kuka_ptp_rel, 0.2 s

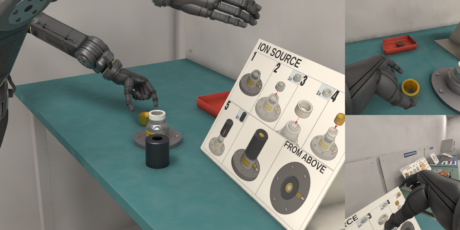R joints -6 131 31 127 62 -71 148, 514 -285 388, 80 16 -58, 36 -90 24, 81, tips 13 -10 103, 18 89 104, 3 90 105, -11 90 102, -24 88 86. L joints 98 70 -117 120 48 -29 96, 511 196 49, 8 -58 -81, -99 -15 0, 40, tips 12 -3 104, 13 -76 105, 5 -36 62, -8 -33 56, -18 -33 50. Torso joints 663. Base. Camera 47 -1139 575, 35 86 -37, 92 -38 0

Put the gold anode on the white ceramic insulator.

L: PTP_REL {A1 -3.49, A2 -1.57, A3 1.33, A4 -0.83, A5 -4.66, A6 0.16, A7 3.77}
L: GRIP(36.0)
L: SET_thumb({thumb_x 0.0, thumb_y -0.3, thumb_z 0.0})
L: SET_index({index_x 0.0, index_y 1.1, index_z 0.0})
L: SET_ring({ring_x 0.0, ring_y -0.1, ring_z -1.0})
